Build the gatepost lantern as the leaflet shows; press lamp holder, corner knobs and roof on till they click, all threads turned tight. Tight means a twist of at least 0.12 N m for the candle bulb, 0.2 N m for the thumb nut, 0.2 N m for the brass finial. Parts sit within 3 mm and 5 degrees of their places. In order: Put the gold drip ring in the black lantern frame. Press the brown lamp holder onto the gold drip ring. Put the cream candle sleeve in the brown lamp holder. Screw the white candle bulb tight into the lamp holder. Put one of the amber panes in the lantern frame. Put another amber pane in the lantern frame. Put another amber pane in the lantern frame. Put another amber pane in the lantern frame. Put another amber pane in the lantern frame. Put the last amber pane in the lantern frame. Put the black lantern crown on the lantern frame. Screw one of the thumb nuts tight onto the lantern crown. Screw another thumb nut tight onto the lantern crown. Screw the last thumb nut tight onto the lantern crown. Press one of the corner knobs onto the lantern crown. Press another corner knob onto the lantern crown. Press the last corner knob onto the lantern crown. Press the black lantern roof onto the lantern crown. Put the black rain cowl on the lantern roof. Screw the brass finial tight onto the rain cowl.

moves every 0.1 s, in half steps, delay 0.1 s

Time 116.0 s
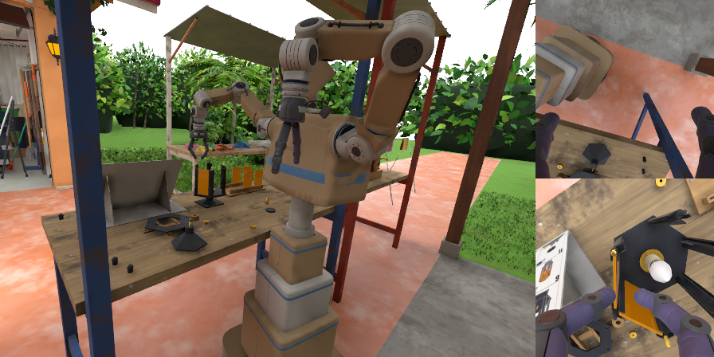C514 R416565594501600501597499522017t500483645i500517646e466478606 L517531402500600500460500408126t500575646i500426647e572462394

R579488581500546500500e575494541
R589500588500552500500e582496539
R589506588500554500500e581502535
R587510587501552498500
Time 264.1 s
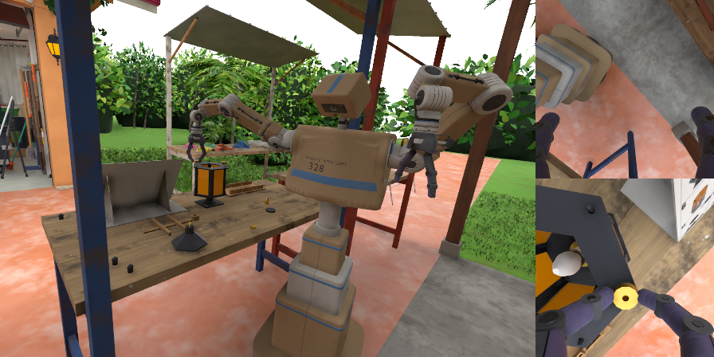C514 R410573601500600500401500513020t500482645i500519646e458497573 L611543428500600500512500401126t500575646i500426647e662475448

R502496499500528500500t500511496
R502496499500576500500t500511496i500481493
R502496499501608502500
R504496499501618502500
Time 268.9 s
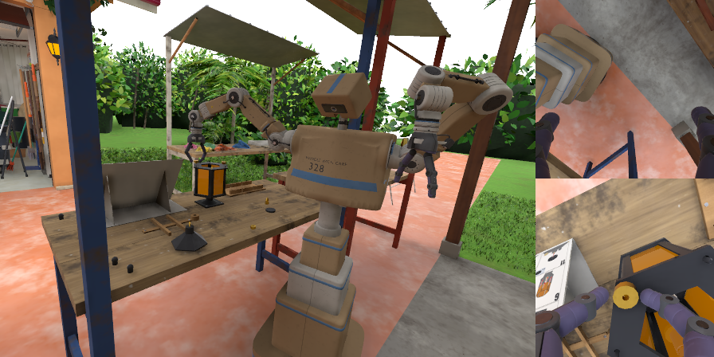C514 R409573601500600500589500545030t500476646i500523646e467486577 L611543428500600500512500401126t500575646i500426647e662475448

R504496501500382500500e484514486
R504496499498382501500
R504496499498380501500
R502496501500380500500
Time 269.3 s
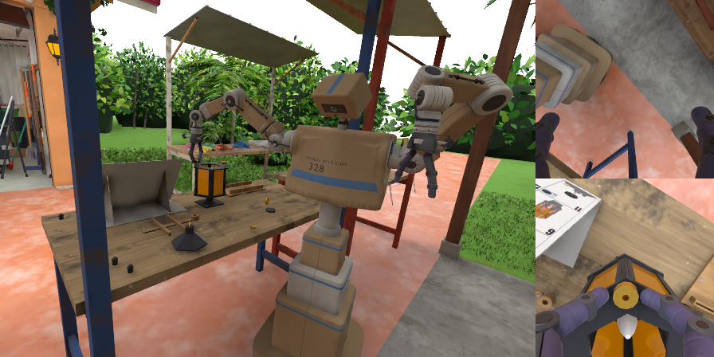C514 R410573601500600500521500598030t500476646i500523646e464488574 L611543428500600500512500401126t500575646i500426647e662476448

R502498501499382498500
R504498501499384498500
R504498501498380501500
R504496501498382501500t500505500i500495500
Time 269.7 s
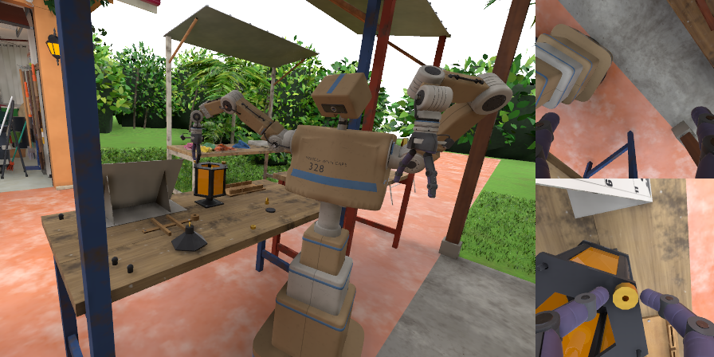C514 R410573601500600501438499578030t500476646i500523646e461492572 L611543428500600500512500401126t500575646i500426647e662475448

R504496501499380498500
R504498501499408498500t500505500i500495500
R504498501498454501500t500501500i500498500
R504498501498488501500t500504498i500492497
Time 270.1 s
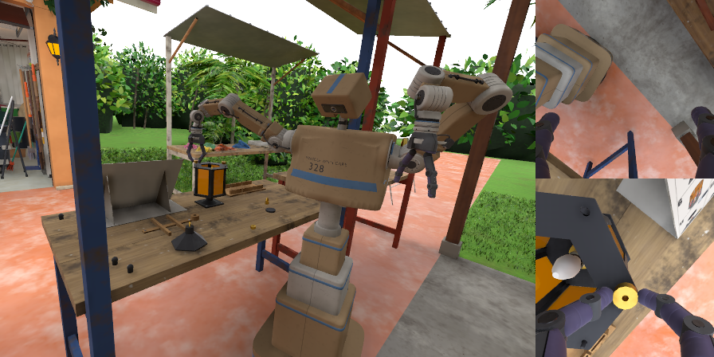C514 R410573601500600500401500515022t500481646i500520647e458497573 L610543428500600500512500401126t500575646i500426647e662475448

Rt500509496i500485494
Rt500512495i500481492
R502496499500528500500t500510496
R502496499500574500500t500511496
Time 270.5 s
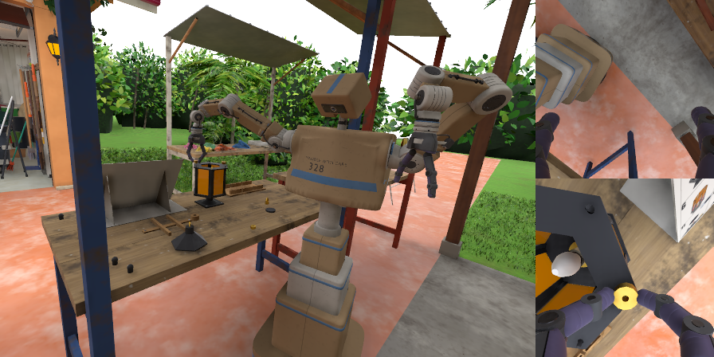C514 R410573601500600500401500516019t500483645i500518646e458497573 L610543428500600500512500401126t500575646i500426647e662476448

R504496499501606502500
R504496499501618502500
R502496499500622500500
R502496499500618500500
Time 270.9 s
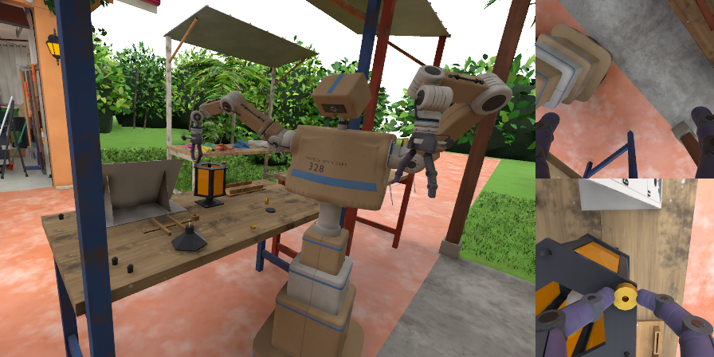C514 R410573601500600500441500580018t500483645i500518646e460493573 L611543428500600500512500401126t500575646i500426647e662476448

R502496499500620500500
R502496501501620502500
R502496501501620502500
R502496499500620500500
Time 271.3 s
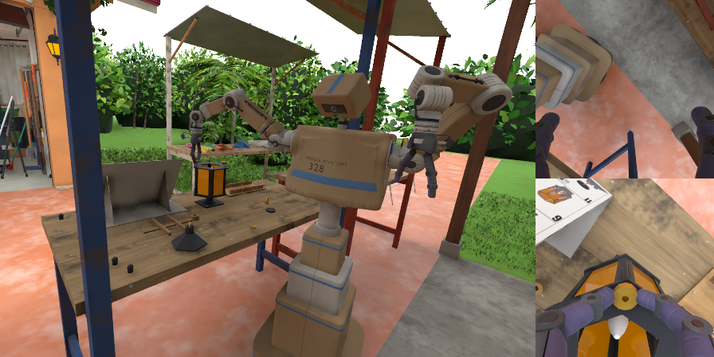C514 R409573601500600500526500597018t500483645i500518646e463489574 L611543428500600500512500401126t500575646i500426647e662475448

R502496499500620500500
R502496499502620499500
R502496501502618499500
R502496501501616502500
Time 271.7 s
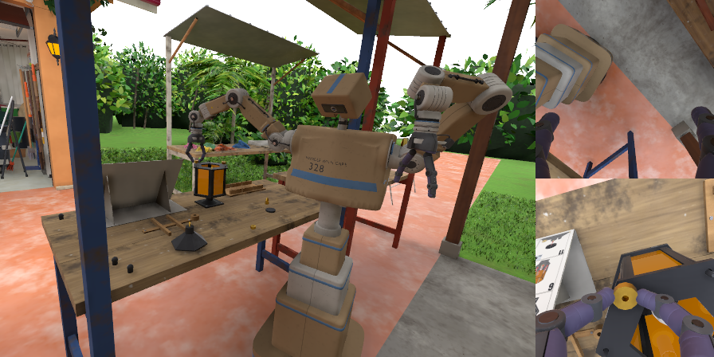C514 R409573601501600500592500540018t500483645i500518646e466487577 L611543428500600500512500401126t500575646i500426647e662475448

R502496501501616502500
R502496499500620500500
R502498499500618500500
R502498501500620500500
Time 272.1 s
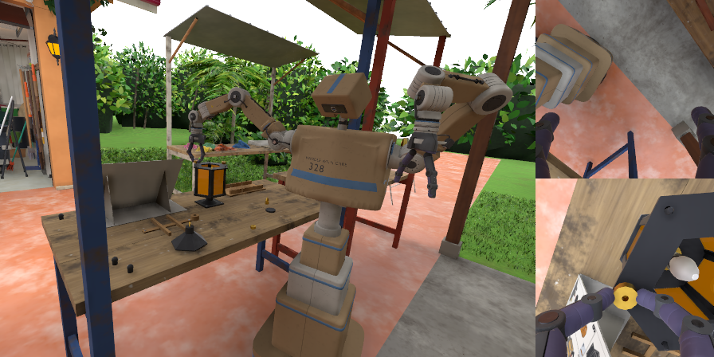C514 R409573601500600500589500455018t500483645i500518646e468486580 L611543428500600500512500401126t500575646i500426647e662475448

R502496501500620500500
R502496501500618500500
R502498501500620500500
R502498499500618500500e496508507
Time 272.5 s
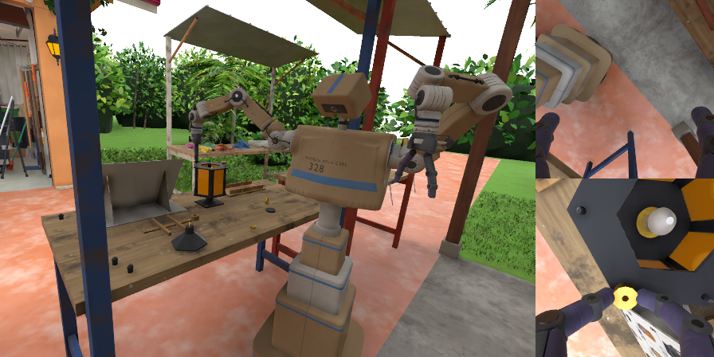C514 R410573601500600500521500402018t500483645i500518646e468488584 L611543428500600500512500401126t500575646i500426647e662475448

R502496499500620500500
R502498501500620500500
R502496501500620500500t500505498i500491497
R502496501500616500500t500499500i500499500
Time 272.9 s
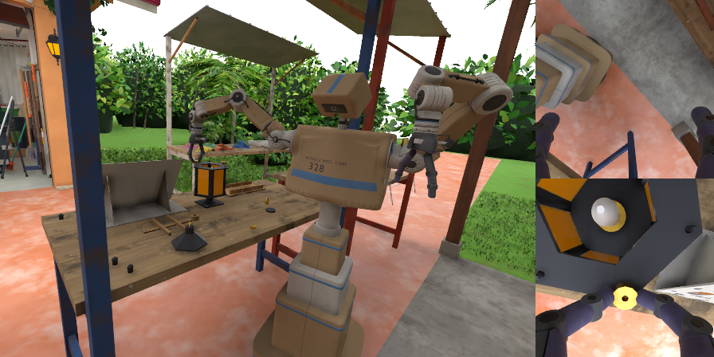C514 R410573601500600500436500423018t500482645i500518646e468490587 L611543428500600500512500401126t500575646i500426647e662475448

R502496501500590500500t500498500i500502500
R504496501500546500500t500497500i500503500
Ri500503500
R504496499500500500500t500499500
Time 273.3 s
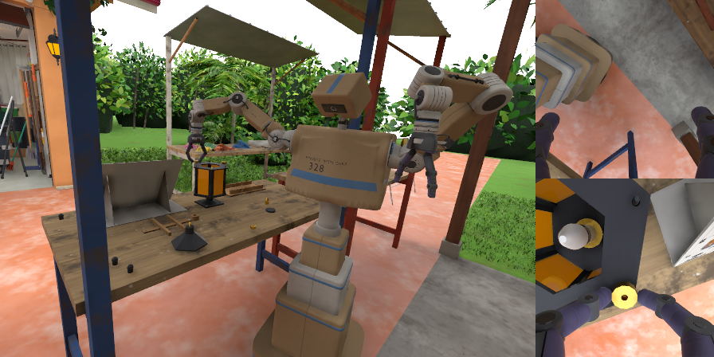C514 R409573601500600500406500466024t500479645i500520646e467493588 L610543428500600500512500401126t500575646i500426647e662475448

Rt500499500i500502500
R502498501500474500500t500498500
R502498501500430500500t500498501i500502501
R504496501500396500500
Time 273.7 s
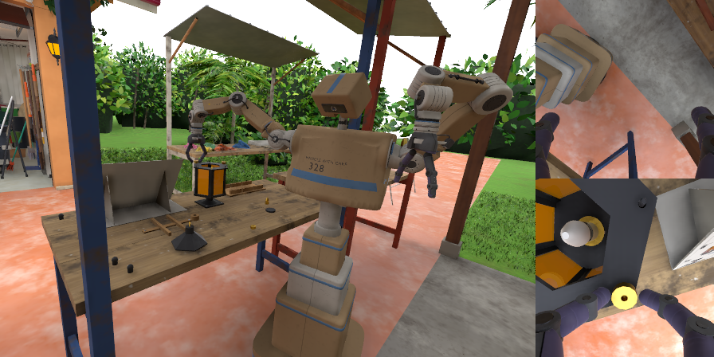C514 R409573601500600500412500452028t500477645i500522646e466493588 L611543428500600500512500401126t500575646i500426647e662475448

R504494501500388500500
R502496501500386500500
R502496501500386500500
R502498501500388500500
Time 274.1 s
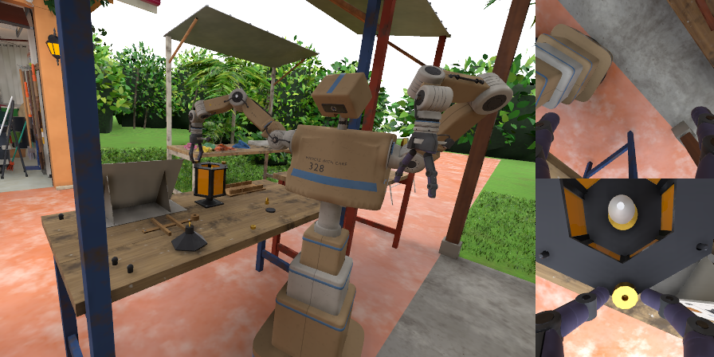C514 R409573601500600500476500403030t500476646i500524647e468489586 L611543428500600500512500401126t500575646i500426647e662475448

R502496499500386500500
R502496499498386501500
R504496501498384501500
R504496501501386502500
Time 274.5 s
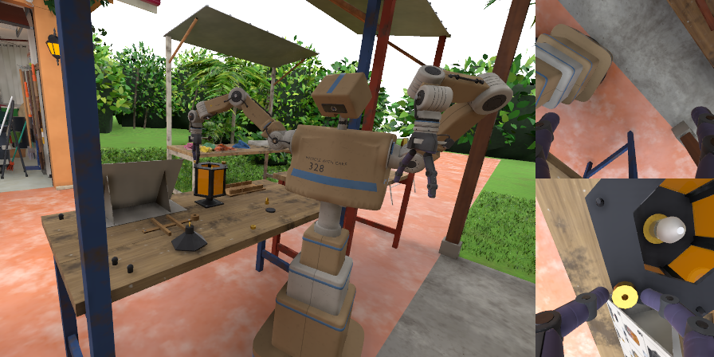C514 R409573601501600500558500419031t500476646i500524647e468487582 L611543428500600500512500401126t500575646i500426647e662475448

R502496501501390502500
R502496499500386500500
R502496499500388500500
R502496501500386500500
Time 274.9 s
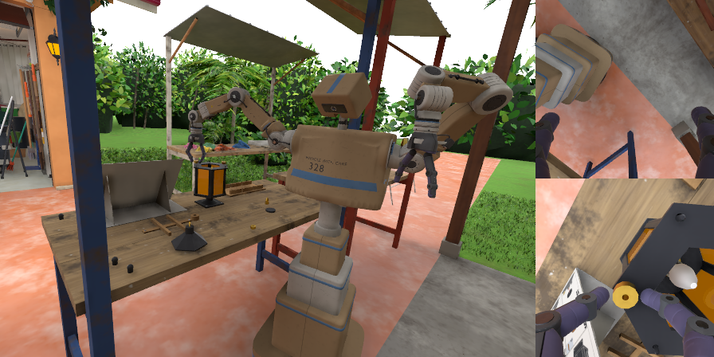C514 R409573601500600500600500490031t500476646i500524647e467486579 L611543428500600500512500401126t500575646i500426647e662475448

R504496501500388500500
R504498501500384500500e487510483
R504498501498386501500
R504496501498388501500
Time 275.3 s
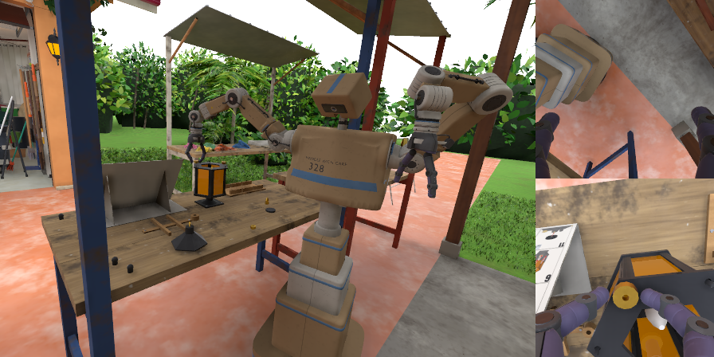C514 R410573601500600501573499568030t500476646i500524647e466487575 L611543428500600500512500401126t500575646i500426647e662475448

R502496499498386501500
R502498499500388500500
R504498501500384500500
R504496501500386500500t500505500i500494500
